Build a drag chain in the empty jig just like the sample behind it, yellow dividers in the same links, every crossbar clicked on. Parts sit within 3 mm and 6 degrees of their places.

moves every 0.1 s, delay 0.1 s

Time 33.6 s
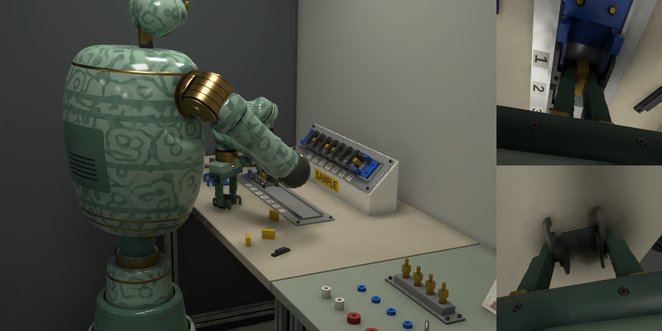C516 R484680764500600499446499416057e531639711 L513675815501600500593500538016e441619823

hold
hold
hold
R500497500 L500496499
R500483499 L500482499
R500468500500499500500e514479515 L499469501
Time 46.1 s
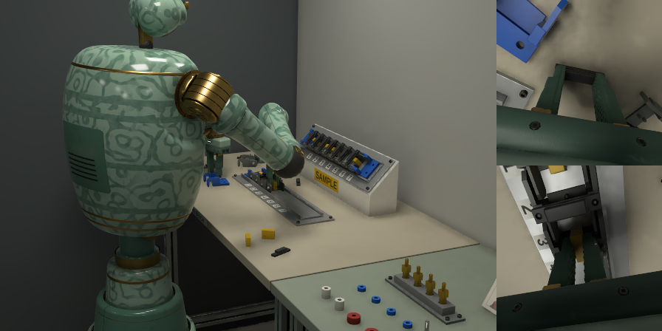C516 R520677794500600501592500538011e528636723 L474680841501600500433500574033e402615846

L500500500500500500490
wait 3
R500502500500500500510
R500500500500500500506
hold
hold
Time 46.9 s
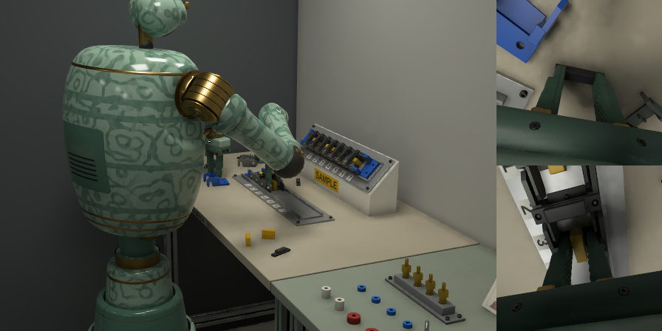C516 R520677794500600500592500538017e528636723 L474680841501600500433500574033e402615846

R499499499
R499496499 L499497500
R500482499 L499483500
R500465499e512482505 L500468499
R500453493500498500500e522471503 L505464496500496500500
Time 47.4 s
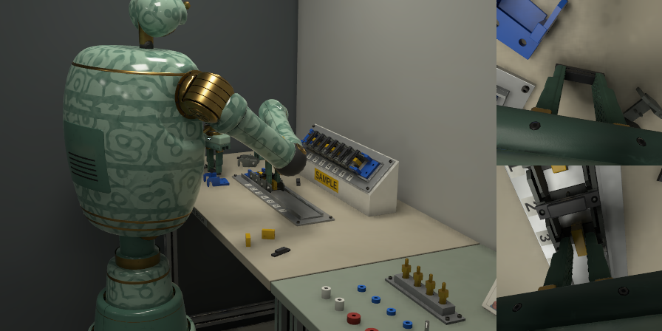C516 R520670793500600501592499538017e531632724 L474673841501600500433500574033e401611847

R500450485500495500500e532459495 L511470492500489501500
R501460470499492500500 L523480485500479501500
R501474457499488501540 L533488478501471500500
R501488448499486501540 L539494473501465500500
R501496445499485500540 L542497471501463499500e544497484
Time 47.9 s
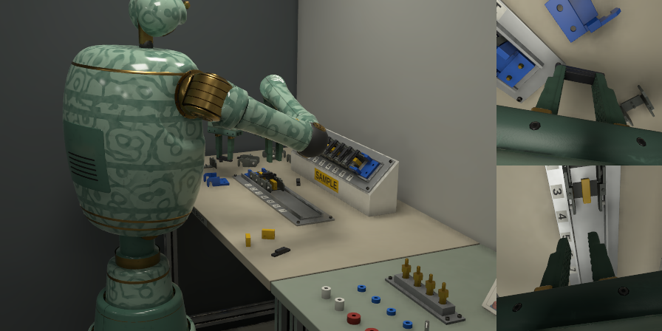C516 R521653777501600501585499553053e545619712 L487663832499600500409499541033e416604846

R501500444499484500523 L542499471501462499500
R501500444499484501500 L542500471501461499500
R500500446498485501500 L540500473501463499500
R500500451498486500500 L537501475501466498500
R500500464499489500500 L527503481501475498500
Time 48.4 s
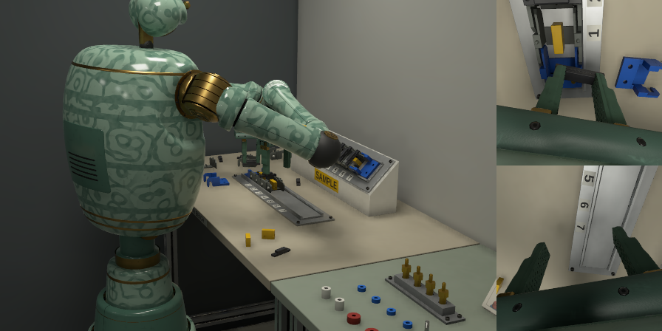C516 R521652750500600501567499574076e548618686 L508664818499600500403499475033e438602834

R500500477499493500500 L517504488501484499500
R500500489 L508503495500492499500
hold
hold
hold
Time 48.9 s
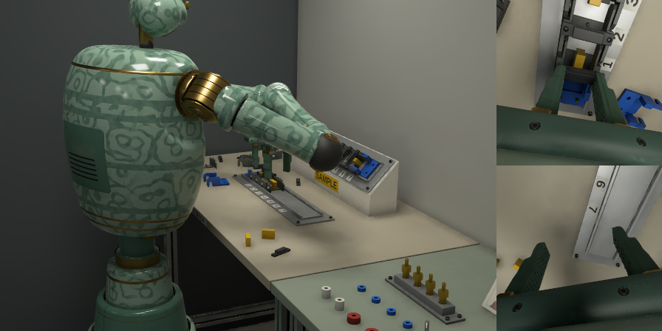C516 R522653744500600500563500578076e548618679 L513665815500600500408500461033e442602830

L500504501500501500500
L500508501500502499500
L500510501500502499500
L500509500
L500511500
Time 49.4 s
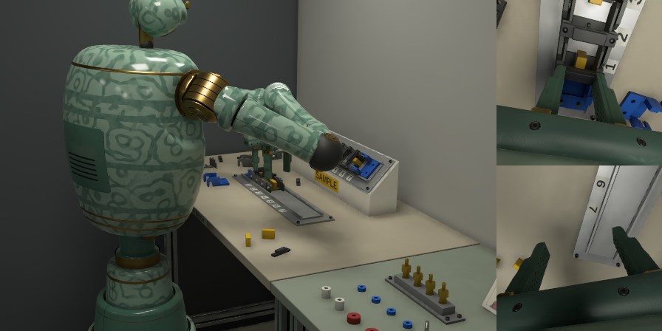C516 R522653744500600500563500578076e548618679 L513669815501600500407501463033e442604830

L500513499
L499514500
L500512500
L499504500
L499497500
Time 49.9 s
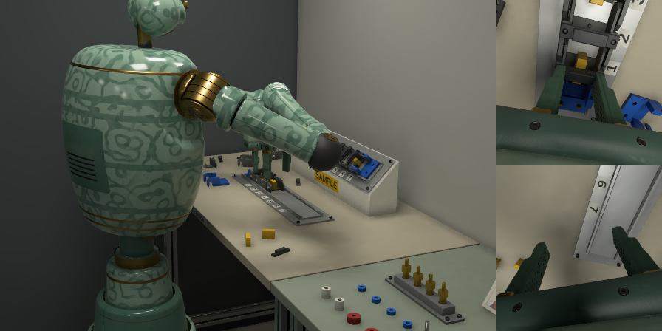C516 R521653743500600500563500578076e548618679 L513669815502600500407501463033e442605830

L499495500
R499499499
hold
hold
L500499500
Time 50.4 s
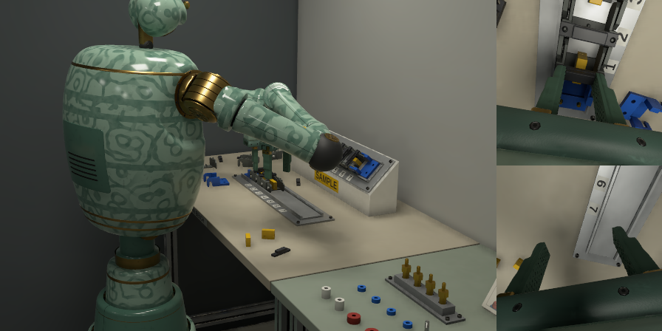C516 R522653743500600500563500578076e548618679 L513668815501600500407501463033e442604830

L500500499
L500502499
L500503498500500500510
L500502499500500500508
hold
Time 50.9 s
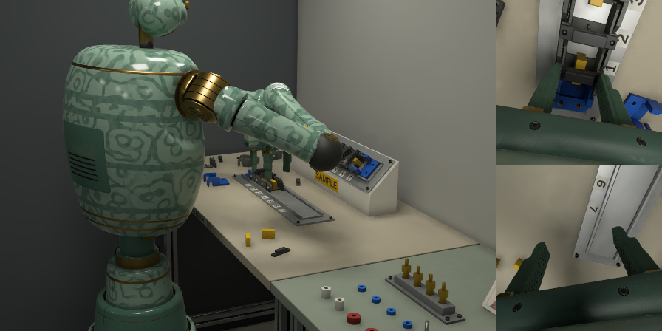C516 R522653743500600500563500578076e548618679 L513669815501600500407501463041e442604829

hold
R497500502500501500469 L500495499
R492501507500505500500e500505511 L500486500
R482503517500511500500 L497483503
R470506528500519500500 L492490508
R460507538500525500500 L484497517
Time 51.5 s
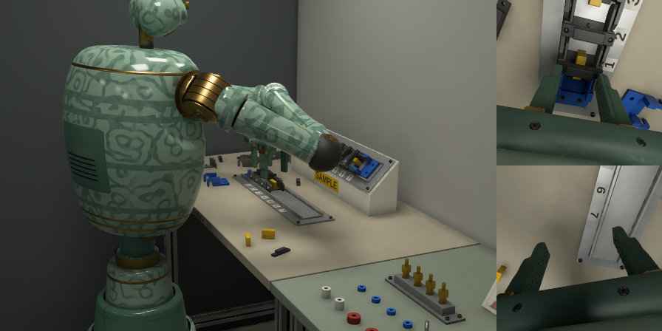C516 R516654748500600500571500570076e548619690 L513664816501600500407501463041e441602832

R455507543501528501500 L473500530499501500500
R453508545501530501500e486504564 L464501539499502501535
R452508545501530501500e479504562 L459501544500502501500
R452508545501530500500e474502560 L458501545500502501500
R452508544501530500500e470500556 L458500546
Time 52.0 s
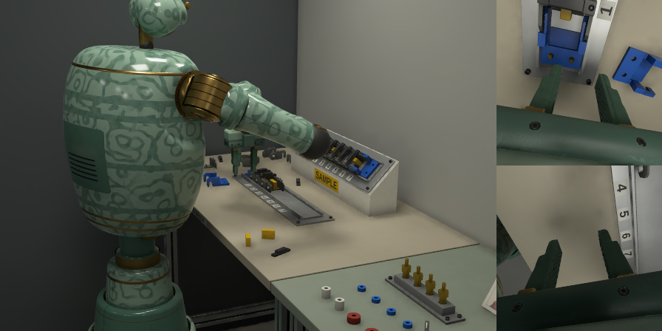C516 R493658770500600499597500525045e540619723 L496664834501600500406501465041e422601844

R452509544501530501500e466500552 L458501546500501501500
R452508545501531501500e461500548 L458501546500502501500
R452508545501531501500e457500544 L459502544
R452508545501530501500e453499540 L461502543500501500500
R453509544501530501500e450500535 L466505536500501501500
